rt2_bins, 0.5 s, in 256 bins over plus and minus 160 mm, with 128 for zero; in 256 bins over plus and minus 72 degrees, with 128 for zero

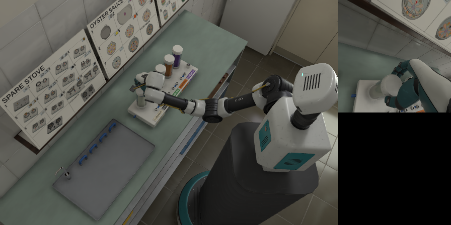R 554 -375 190, 0 1 -100, 50 -86 -1, 52, tips 15 13 125, 24 80 125, 6 80 125, -10 42 56, -22 42 51. Base. Camera 491 520 1485, -5 -51 -86, -100 -2 8

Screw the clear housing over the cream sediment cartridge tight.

0 128 128 127 128 128 39 157 128 129 127 128 128 128 128 128 128 128 128 128 128 128 128 128 128 128
